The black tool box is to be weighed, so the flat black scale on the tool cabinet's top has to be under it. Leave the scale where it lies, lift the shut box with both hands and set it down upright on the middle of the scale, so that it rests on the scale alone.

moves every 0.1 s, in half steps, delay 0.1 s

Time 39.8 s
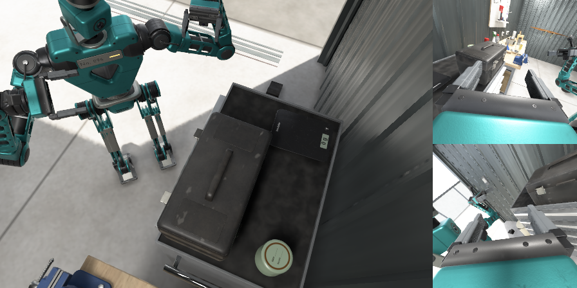C562 R416670376594510533526543414094e340734357 L496671433489507401401497511094e520738490

hold
R503502496502504500500 L503500496502498500500
R506502491502510498500 L509500493504496503500
R510506479504518499500 L517500487505492505500
R514508468509528497500 L526502480507486507500
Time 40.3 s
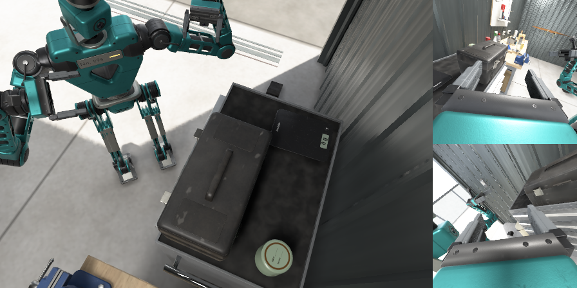C562 R417670375596509528521544413094e339734358 L497671432491508401400495509094e520738491

R520512457513538496500 L533504473508482510500
R525516448515546496500 L540508468512478510500
R527518438511550498500 L542510467512476510500
R528522430508550499500e500500500 L542512467512476510500
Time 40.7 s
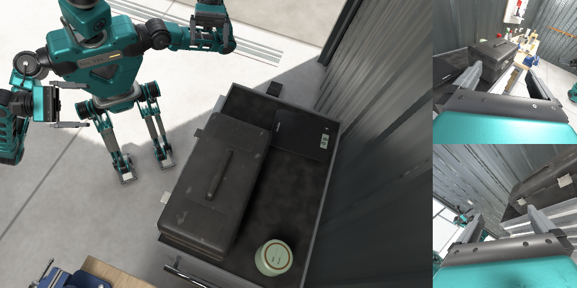C562 R422673364600505499496552415094e334736359 L505672425505516401401488493094e521733494

R532524420502550500500 L543516465513476508500
R535528413496548501500 L543520465511474508500
R537530403485540504500 L541522464511474508500
R540532395474532508500 L540526466511474506500
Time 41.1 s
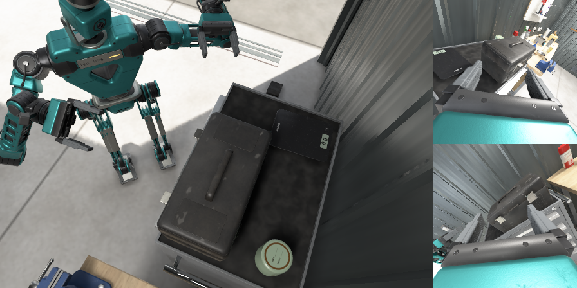C562 R429679346593505463466551421094e336736359 L514676418522526406405483473094e522727497

R541534391466524510500 L542528467509472506500
R543534392459514513500 L542530467509472506500
R543534392455504513500 L542532469510474504500
R543534392455498513500e499484494 L544534469508474501500
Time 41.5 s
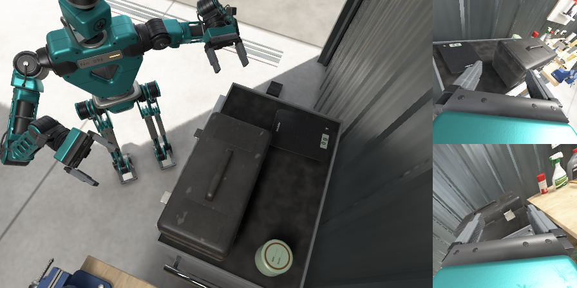C562 R438686323586501449451526417094e340738359 L523682410539535415413482453094e523721498

R543534392459496513500e501466484 L544534469508472501500
R541534391467494513500e510450477 L544536471508472501500
R538534389480494513500e523442475 L544540471506472501500
R532532386492498513500e543442477 L546542471506472499500
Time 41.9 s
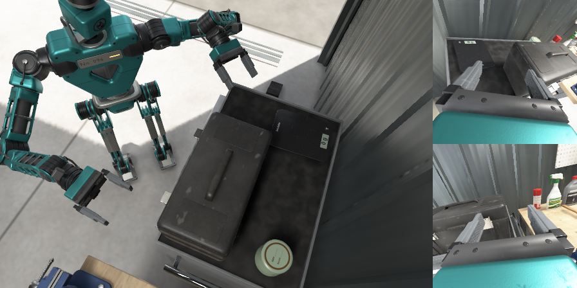C562 R447694299588497454453498412094e341732356 L533690403555540427425484435094e525713498

R529530393502500513500 L541538475506474499500
R525528405510502512500 L536534478504476499500
R520522428513504508500 L527526484504482499500
R514514452511504506500 L518518491502490500500
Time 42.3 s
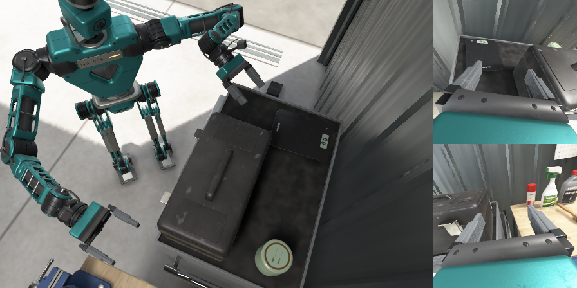C562 R453701277588506454454497411094e353721352 L542698397568542440439488422094e526703495

R507506473508502503500 L509510495502494500500
hold
R500500498502500500500
R500500500
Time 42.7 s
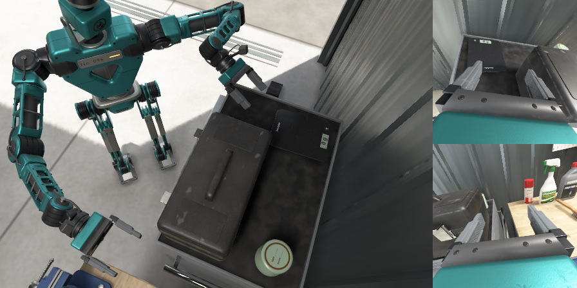C562 R454702273588510453453500412094e360718352 L544700396571543444442489419094e527699494

hold
R508500501 L504504490
R522502504 L508508477
R539504509 L515514460
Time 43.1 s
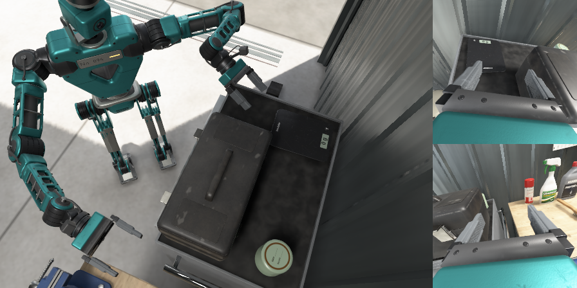C562 R456702273588510453453500412094e361717352 L544700395571543444442489419094e527698493

R551504511 L522520445
R551504511 L520520445
R545504510 L514516452
R534502514 L501510462e502474466
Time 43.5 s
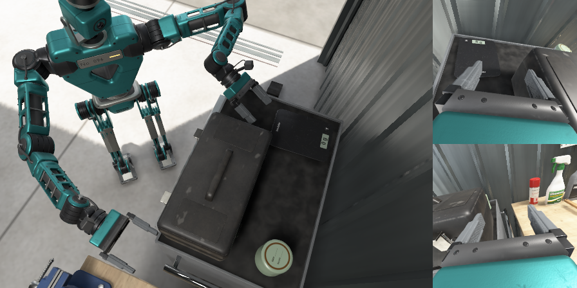C562 R466703275588511453453500412094e369715354 L548704383571543444442489419094e527688487

R527500521 L489502468
R524494526 L486494477
R526484527 L481482479
R528462527 L481462480
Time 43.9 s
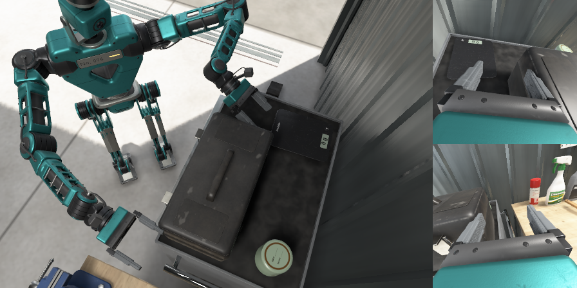C562 R469703276586511451451499413091e371714354 L548705379572543446444490418090e527683480

R525438529 L483438483
R525426533 L480428486
R524436535 L478438488
R525458533 L480456486
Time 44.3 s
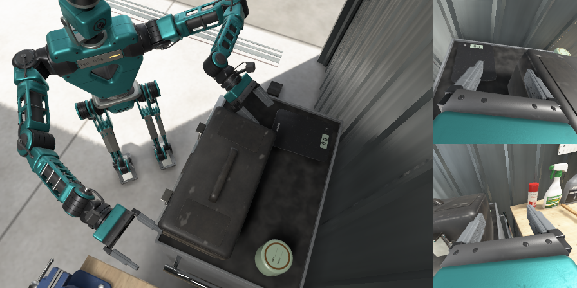C562 R469695275586513450450497414090e372709354 L548696378573545448445492417090e526678478

R525472533
hold
hold
R525480531 L484482487
R531480534503494492500 L495482481490510500500
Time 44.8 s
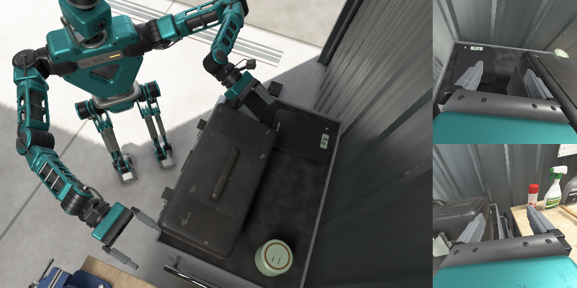C562 R469693275586513450450497414090e372707354 L548694378573545448445492417090e525676478

R536480537504496490500 L510482475490514500500
R544480538504500490500 L528482466490518500500
R550480539503502492500 L540482458490522500500
R552478541503502492500 L544480455490524500500
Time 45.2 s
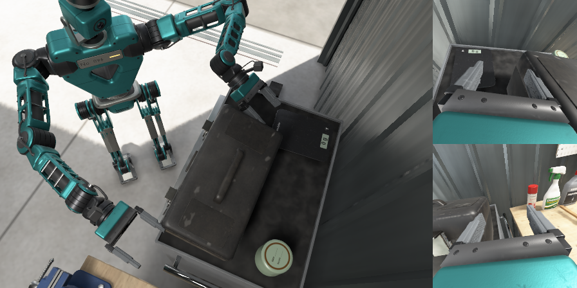C562 R471693276584513447447497416090e374706354 L554694375570545445442492419090e526677478

R551480543504502490500 L542480455490524500500
R551478543504500490500 L542478455490522500500
R551478543504500490500 L538478456490522500500
R542486548504500490500 L520484467490520500500
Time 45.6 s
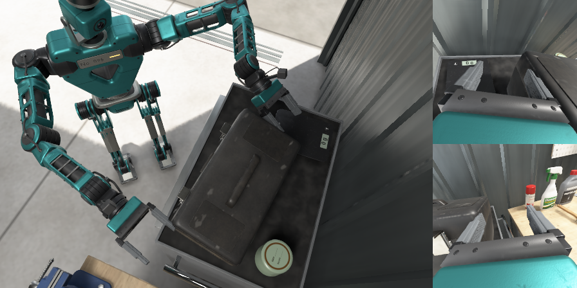C562 R477693277579513441440497420090e378704355 L569695368564545438434492426090e526678475

R527496553502498490500 L497490483489516502500
R514506559 L472498499489514502500
R506514560503492492500 L456506509
R506516560 L452512510
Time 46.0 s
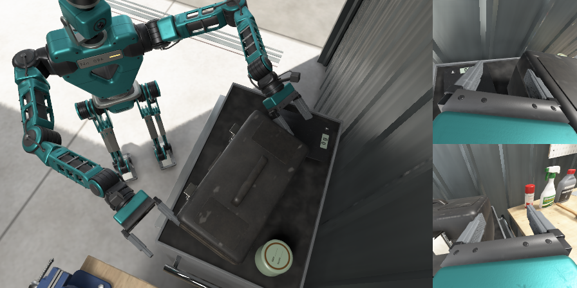C562 R478695282577512437437497423090e376708355 L575697367561544434429493430090e527680476

R506516558 L454510508
R511514553 L457510505
R514512547 L460508497
R521508540 L467506492
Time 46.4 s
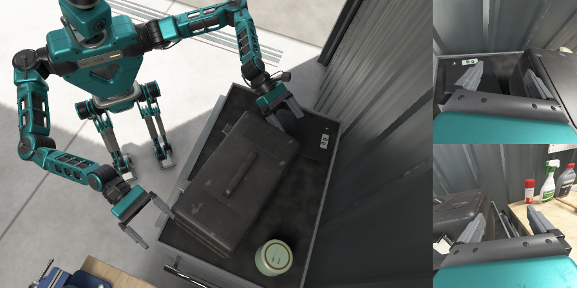C562 R474701287576512437436497423090e369716354 L571703373561544434429492430090e528686482

R528502535 L472508487
R529502533
L476506486
hold
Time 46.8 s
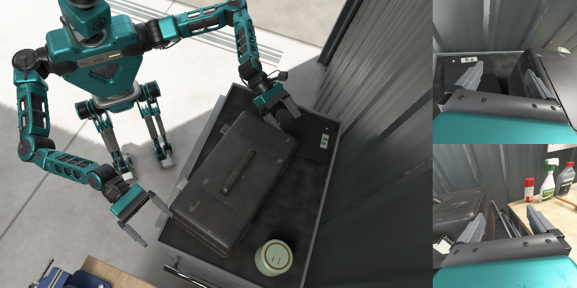C562 R473703288576511436436498423090e368719354 L570704373561542433429490430090e528687483

hold
R523500522 L483504491
R516500513 L490504496
R508502499502488498500 L504504503500508502500
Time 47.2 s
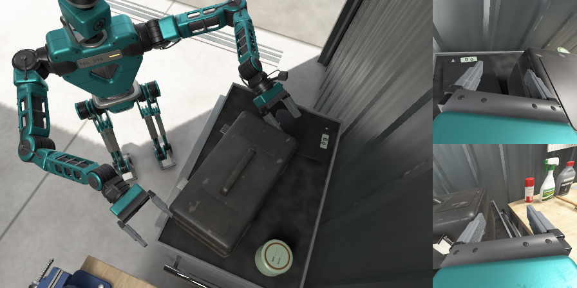C562 R473703288577511437437499423091e367719354 L570704374560542432429489430091e528688484

R500504488502488498500 L515504507
R501504484504486501500 L522504502498504498500
R503506482507482505500e501458494 L525504496e503510494
R505500483507482505500e514466500 L524500492499502496500e501504492
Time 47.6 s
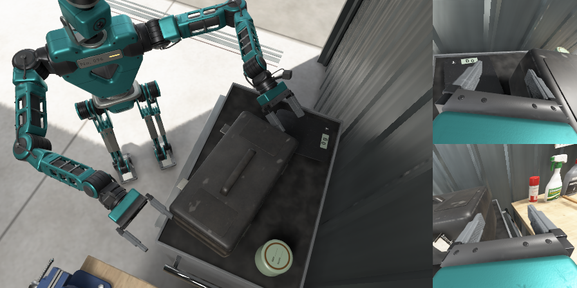C562 R473704286582512444443500418094e366714353 L573705374558541430427489433094e528689485

R508500487507480505500e532486505 L524500490497500495500
R514502490507476505500e549492512 L525500486495500495500
R518502501506478503500 L514502480497500495500
R522502514504484503500 L500500478
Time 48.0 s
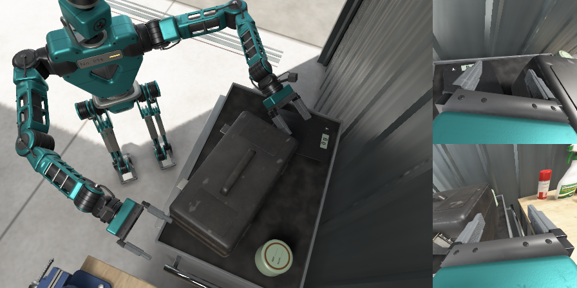C562 R475704282589518458457503410094e373710354 L578705372559538429426490433094e528689482

R525500519502492502500 L486500477
R525498521 L477498478
R527490521 L475490479
R527478521 L475478479
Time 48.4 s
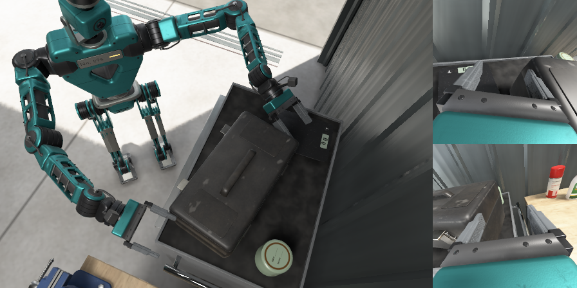C562 R478704284591520464463504407092e377708355 L578705368561537430428491432091e528686479

R526456523 L475456481
R524432524 L474432483
R522428528 L472424487
R522442528 L472438487
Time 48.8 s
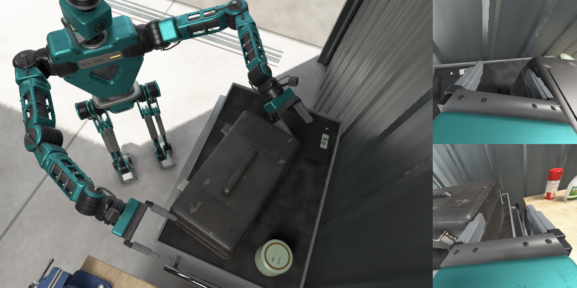C562 R479699284590523463462502408091e379703356 L578700367563539432429493430090e528683477

R524462526 L474458483492510501500
hold
R524480526 L474476485
hold
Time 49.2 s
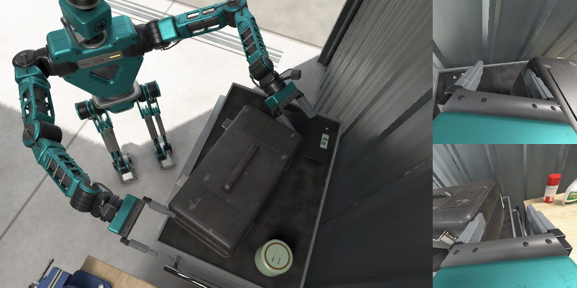C562 R479693284590522463462502408091e380700356 L578695367563539432429493430090e527681476

R524482526
hold
R529482533 L477480490
R536482541 L482480497
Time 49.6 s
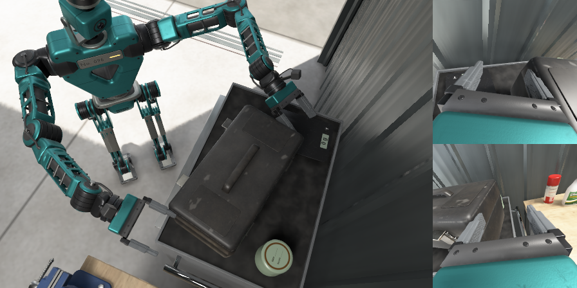C562 R479693284590522463462502408091e380700357 L578694367563538432429493430090e527681476

R545484556503494492500 L494478509
R556484573 L505478519492512501500
R568484587503494492500 L515478531491514503500
R576482600 L522478538489514502500
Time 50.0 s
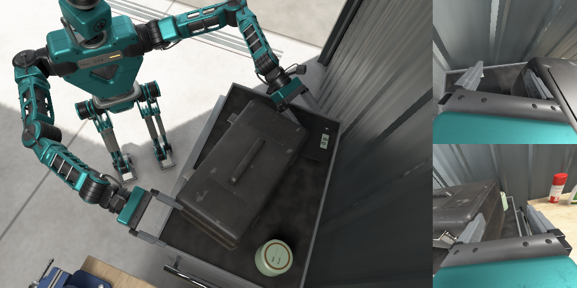C562 R484693291590522463462503408090e379701356 L584695373562539432428494431090e527683480

R577482607503492492500 L525478543489514502500
R577482607 L525476541492514501500
R577484605506492491500 L526476539492514501500
R577484605 L526478539
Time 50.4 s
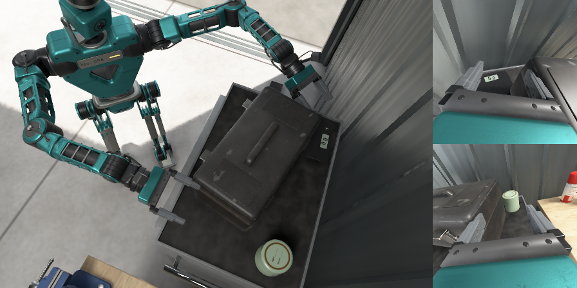C562 R495693305591523465463503407090e381699357 L596695386560539430426494433089e528690487

R575484606504492490500 L526476539490514500500
R573484606504492490500 L524476539
R573484604506492491500 L524476537491512503500
R571484604 L522474534491514503500
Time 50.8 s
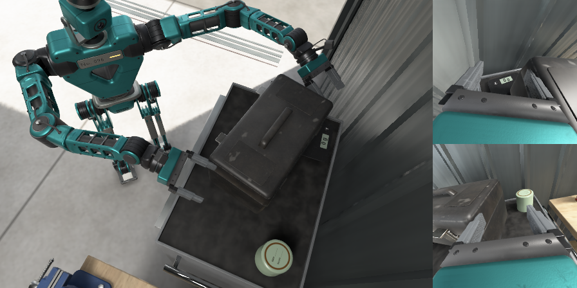C562 R506693320591522466464504407090e386697360 L608695399559538429425493434089e527695490

R570484601504492490500 L521476534
R568484601 L521476532492514501500
R568484599506492491500 L519476530
R566486597 L518476527493512503500
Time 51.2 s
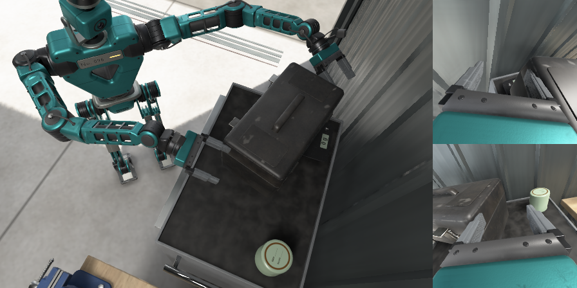C562 R517693333592522468466504406090e394696364 L619695411557538427423493436089e527694490

R558490589 L511482520493514503500
R551496580504494490500 L504488511
R543504568 L496496499
R535510557 L486502489
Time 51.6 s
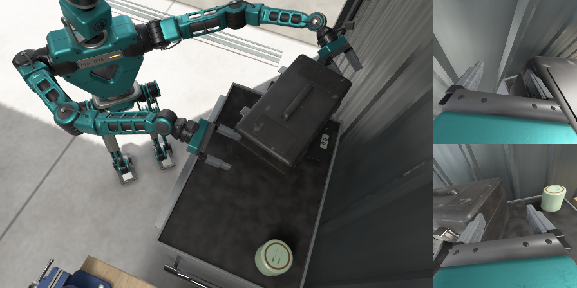C562 R524695344592522469467505406090e401696370 L627696420557538427423493437089e528691486

R526512547 L477504480
R523508543 L472502475
R522502538 L470496473
R522498538 L470496474
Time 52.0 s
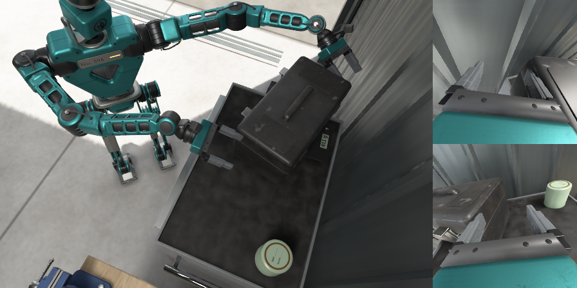C562 R526700345592522469467506406090e402699371 L629700421557537427423493437089e528693485

R524496539
hold
hold
R518496527503494494500 L481496482
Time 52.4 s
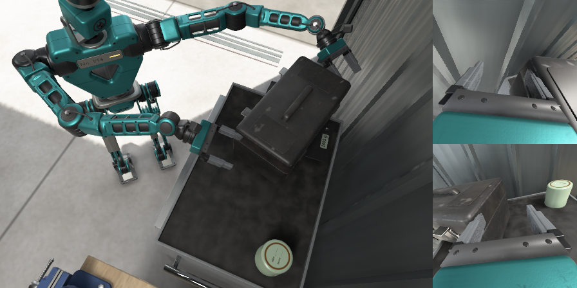C562 R526700345593521469467506406090e402700371 L628700421557536426423492437089e528693486

R511496516503492494500 L489496492497510504500
R500496500501492494500 L498492512
R485496483501494496500e481492482 L502484533498504502500
R458490472501496496500 L491464553496502501500e496504526
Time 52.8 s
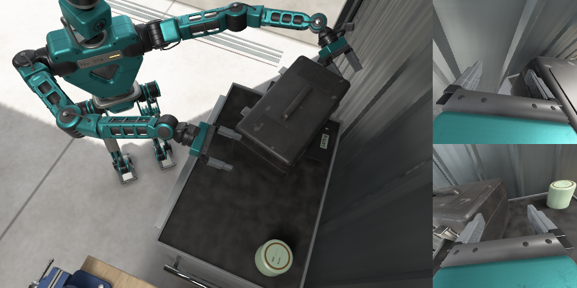C562 R525700345594520474472507404094e401700370 L629700424555537425421491439094e529692483

R432482470500498498500 L473452560496502501500e491520549
R423482477 L455444539496504499500
R422480482 L441438514494504497500
R418484482 L429440502495504495500
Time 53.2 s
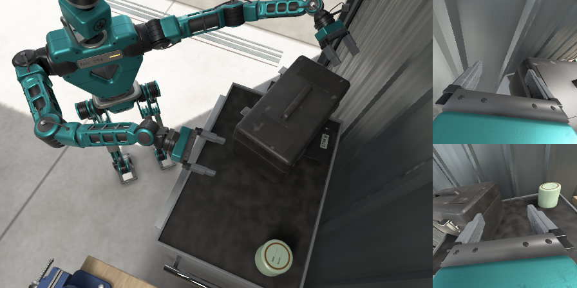C562 R510696339595519475473508404094e388699360 L622689433554534423420490440094e527696492

R413484477 L410450491497504493500
R405484475e406492470 L395460484500504490500
R399484474e401488475 L384476480506504489500e484568520
R397482474e399488483 L377492475512504488500e482556519
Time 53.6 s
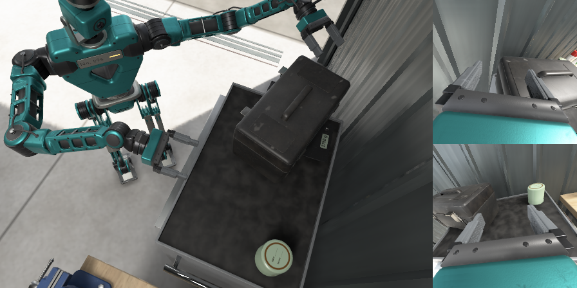C562 R490693334595519475473508404094e369699353 L602678432554529421419494442094e525712498

R397482474e400488491 L374508468517504487500
R405484475e407488498 L375518462519504485500
R428490481 L377528458521506485500
R455492488 L380536453522508488500
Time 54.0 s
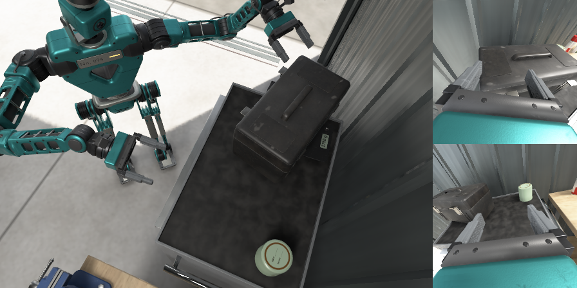C562 R468689329595519475473508404094e347697351 L574680426556532424418510444094e521723502

R481496495 L383542449524510488500
L384548445524512488500
L389552440524514488500
L392554435524518488500
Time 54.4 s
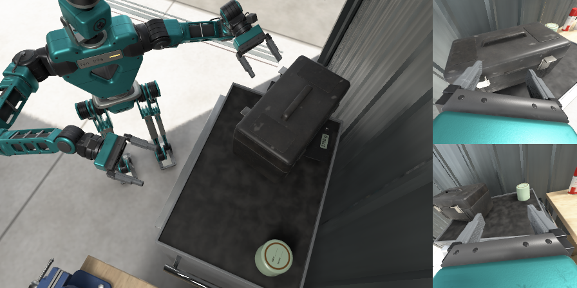C562 R464689328595519475473508404094e342697351 L548688415555538426417527452094e520725503

L394554431522522488500
L399556428520524489500
L406560421518530491500
L413564416516534491500
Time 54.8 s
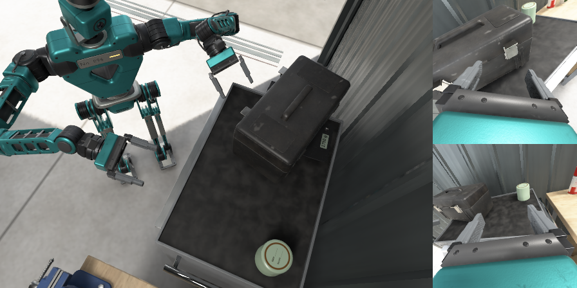C562 R465689328595519475473508404094e342697351 L526700400548545424414542471094e524716500

L424566410514538490500
L438562412512538492500
L459550430507530495500
L476534453504520499500e507470471
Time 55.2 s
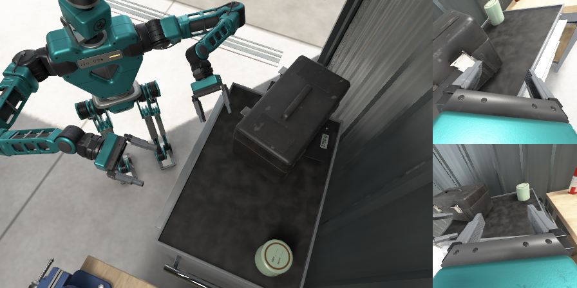C562 R465689328595519475473508404094e342697351 L510713382530549418413550498094e527698493

L490516476502512500500
hold
hold
L512504490
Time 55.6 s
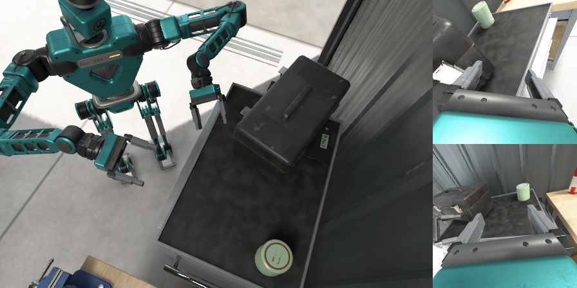C562 R465689328595519475473508404094e342697351 L508716377525550417413550504094e528694489

L522508479
L529512471
L532512467
L530508469500498500500
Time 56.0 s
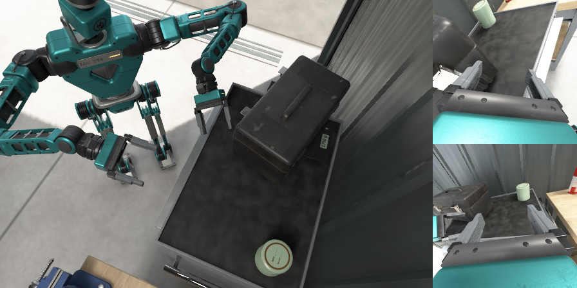C562 R464689328595519475473508404094e342697351 L513718372524550417413550504094e528693487

L527502472500494500500
L525500472500490500500
L526500470500488500500
L527500470500486500500
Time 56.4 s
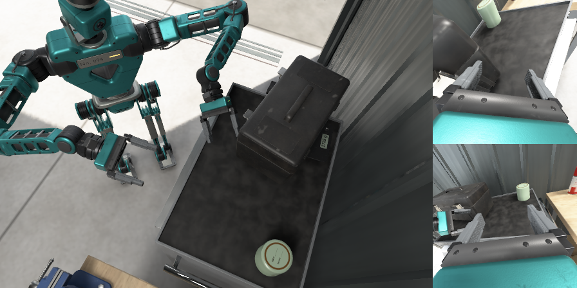C562 R464689328595519475473508404094e342697351 L518719366529550418413550500094e528688481

L528500468500484500500
L530500469500484500500
L529500471500486500500
L529500473500486500500e496490463
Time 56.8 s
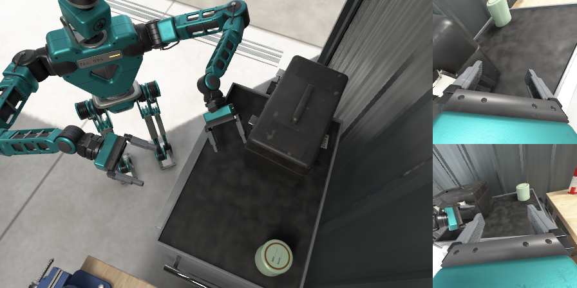C562 R464689328595519475473508404094e342697351 L524719359538550422414550490094e527682472

L529500473500486500500
L531502473500484500500
L531500473500486500500
L526500478500488500500
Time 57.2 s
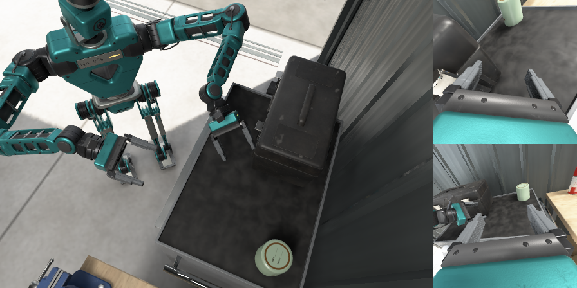C562 R464689328595519475473508404094e342697351 L531719352546550427416550481094e526679463

L518500487500492500500
L507502493
hold
L500500500
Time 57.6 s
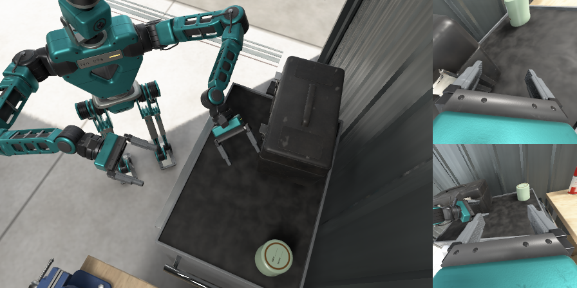C562 R464689328595519475473508404094e342697351 L534719350550550429417550477094e525677459

hold
L502500498498498500500
L507500495498496500500
L514500492500494500500e494488487
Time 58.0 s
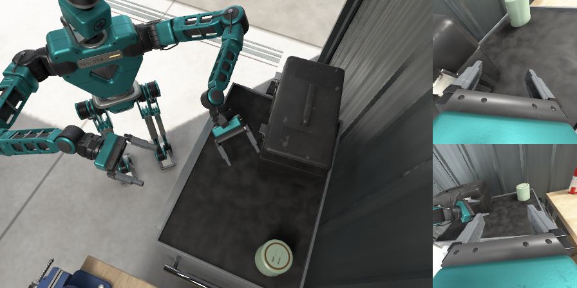C562 R464689328595519475473508404094e342697351 L534719349551550429417550476094e525677458

L521500485502492500500e488480478
L525500482500488500500e487484471
L527500482500488500500
R500498500 L527500484500488500500
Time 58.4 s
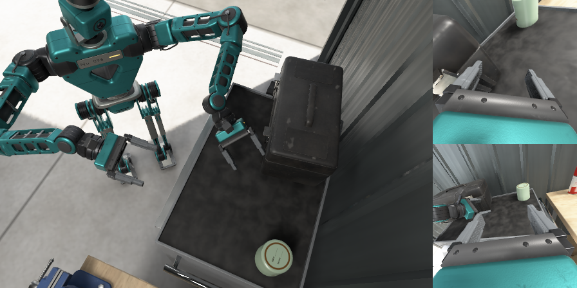C562 R464689328595519475473508404094e342697351 L539718346556550433419550470094e523674454

L522500488500490500500
L512500492500494500500
L496500499
L481496505
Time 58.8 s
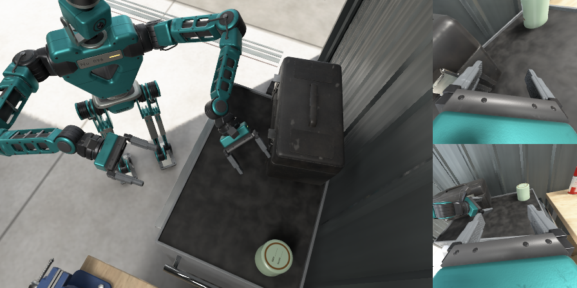C562 R464689328595519475473508404094e342697351 L542718344560550437421550465094e521674449

L461484514
L446474521
L436466528
L434462529
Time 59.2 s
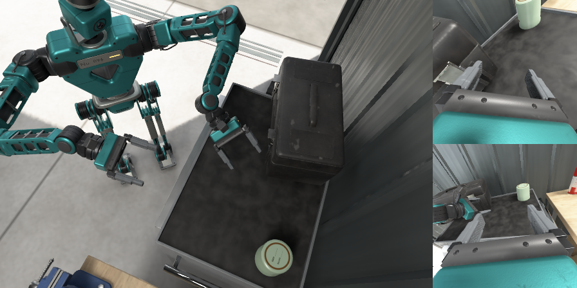C562 R464688328595519475473508404094e342697351 L533714348559550437421550465094e521671451

L434460529e494482513
L436460530e496486510
L449468524e493484505
L465478516e491486503
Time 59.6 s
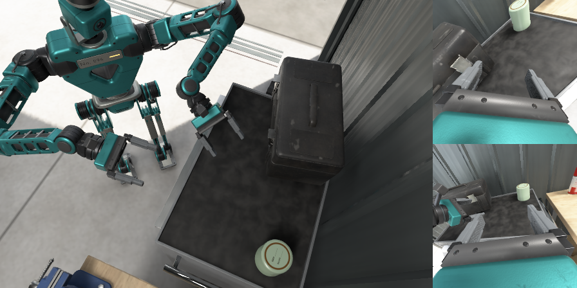C562 R464688328595519475473508404094e342697351 L519706354559550437421550465094e519667454

L480490509
hold
hold
hold
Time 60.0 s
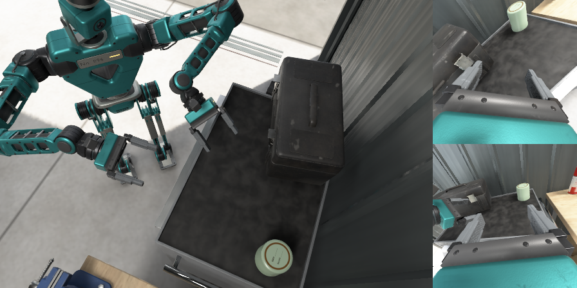C562 R464689328595519475473508404094e342697351 L515704356559550437421550465094e518665455

hold
hold
hold
hold
